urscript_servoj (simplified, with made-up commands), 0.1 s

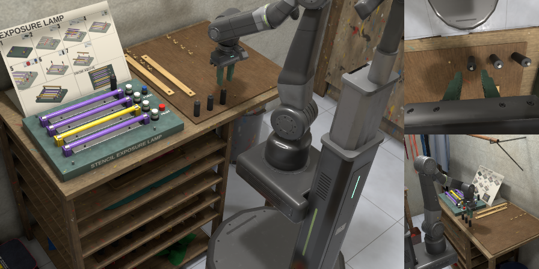R joints -18 9 113 0 59 18, 361 31 112, 0 0 -100, -1 100 0, 33. Torso joints 354. Base. Camera -714 1057 1135, 57 -50 -65, -62 -78 5
servoj([-0.3179, 0.1503, 1.9697, 0.0021, 1.0214, 0.3106])
rq_move(177)
set_torso([0.354])
set_base([0.000, 0.000, 0.0000])

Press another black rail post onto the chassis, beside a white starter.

servoj([-0.3181, 0.1510, 1.9698, 0.0022, 1.0202, 0.3109])
